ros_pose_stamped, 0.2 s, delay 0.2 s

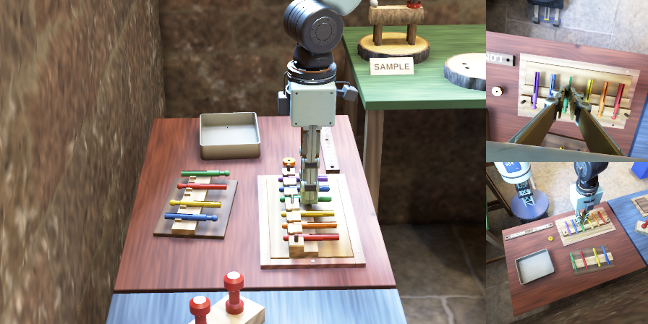R 841 312 50, 0 0 -100, 0 100 0, 12. Camera 957 1703 837, 1 -89 -46, -100 0 -2
pose: {position: {x: 0.8408, y: 0.3122, z: 0.0504}, orientation: {x: 0.000, y: 1.000, z: 0.000, w: 0.001}}
gripper: {position: 0.0119}

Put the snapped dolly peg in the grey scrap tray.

pose: {position: {x: 0.8475, y: 0.3002, z: 0.0909}, orientation: {x: 0.029, y: 1.000, z: 0.004, w: 0.000}}
gripper: {position: 0.0092}
